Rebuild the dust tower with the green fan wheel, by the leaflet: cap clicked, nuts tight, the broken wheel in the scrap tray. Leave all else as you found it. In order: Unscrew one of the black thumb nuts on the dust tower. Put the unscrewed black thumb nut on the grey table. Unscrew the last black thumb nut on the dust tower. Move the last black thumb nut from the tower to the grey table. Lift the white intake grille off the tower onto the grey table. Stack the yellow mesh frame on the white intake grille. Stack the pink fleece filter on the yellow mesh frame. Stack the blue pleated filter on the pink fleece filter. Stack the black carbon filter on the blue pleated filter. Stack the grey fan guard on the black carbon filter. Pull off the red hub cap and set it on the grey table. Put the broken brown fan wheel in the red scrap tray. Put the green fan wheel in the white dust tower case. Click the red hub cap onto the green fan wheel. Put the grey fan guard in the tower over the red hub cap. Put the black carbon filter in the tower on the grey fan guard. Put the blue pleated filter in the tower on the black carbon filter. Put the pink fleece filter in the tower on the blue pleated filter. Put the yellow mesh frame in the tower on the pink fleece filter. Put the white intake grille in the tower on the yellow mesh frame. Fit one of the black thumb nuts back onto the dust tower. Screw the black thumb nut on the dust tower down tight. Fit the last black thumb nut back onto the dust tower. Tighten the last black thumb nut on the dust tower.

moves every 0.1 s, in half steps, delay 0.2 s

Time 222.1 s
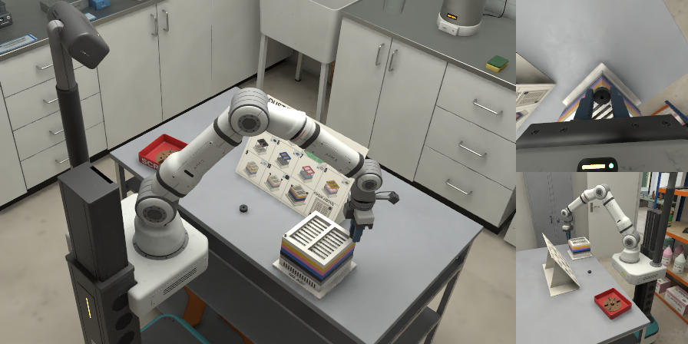C540 R593820560499600500514500401027e513715562

R500498500500596500500
R500500500500618500500
R499500502500622500500
R499500502500622500500
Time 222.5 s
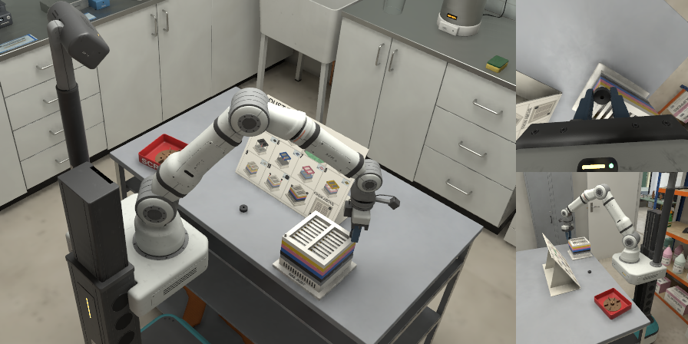C540 R593820560499600500459500409027e513715562

R499500502500624500500
R499500502500624500500
R501500503500624500500
R501500503500624500500
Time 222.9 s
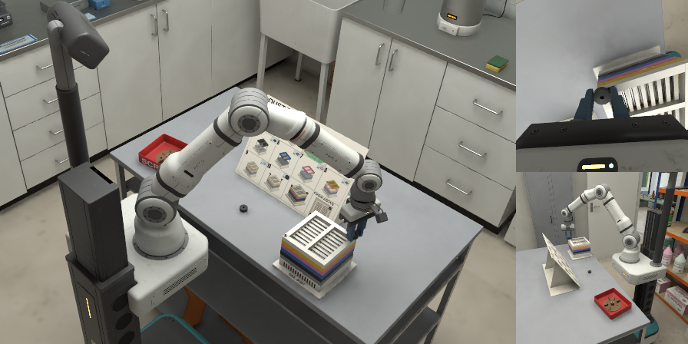C540 R593820560499600500403499475027e513715562

R501500503500616500500
R501500503500574500500
hold
R503500502500506500500
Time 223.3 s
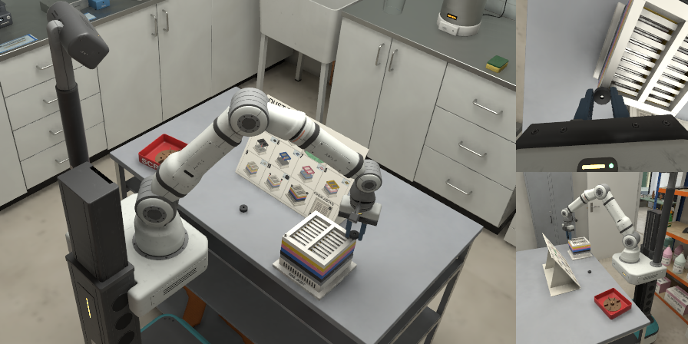C540 R593820560499600500412500548027e513715562

hold
hold
R502500501500500500500
hold
